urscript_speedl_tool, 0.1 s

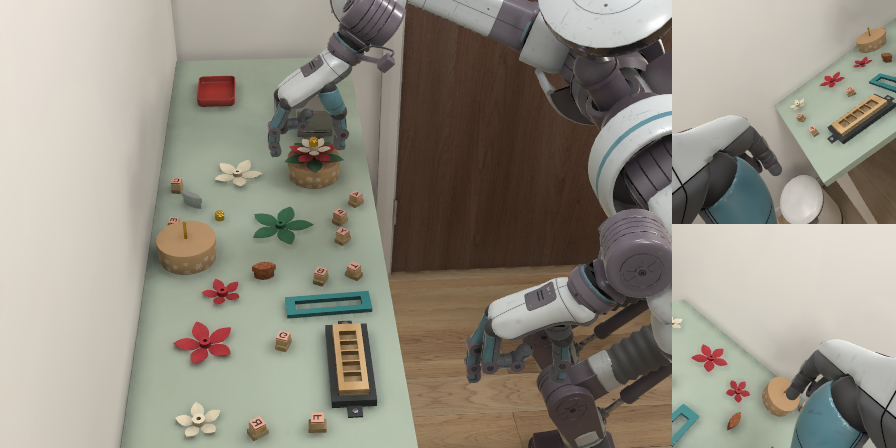R -46 859 1375, -1 100 1, -98 -1 -22, 63, tips 22 0 153, 21 111 154, 9 54 93. L 246 908 881, 0 100 0, 100 0 0, 63, tips 22 0 153, 21 -112 155, 8 -54 93. Base. Camera 1920, 0 60 80, 100 -1 0

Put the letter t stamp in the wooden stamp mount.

speedl(in_tool([-0.173, -0.162, 0.159, 0.06, 0.00, -0.69]), a=5) # right
rq_move(148) # right
set_thumb([0.000, 0.034, -0.002]) # right
set_index([-0.002, -0.036, -0.002]) # right
set_middle([0.000, 0.000, 0.000]) # right
speedl(in_tool([0.216, -0.123, 0.076, 0.00, -0.02, 0.24]), a=5) # left
rq_move(149) # left
set_thumb([0.000, -0.044, -0.002]) # left
set_index([-0.002, 0.034, -0.001]) # left
set_middle([0.000, 0.000, 0.000]) # left
set_base([0.000, 0.000, 0.00])
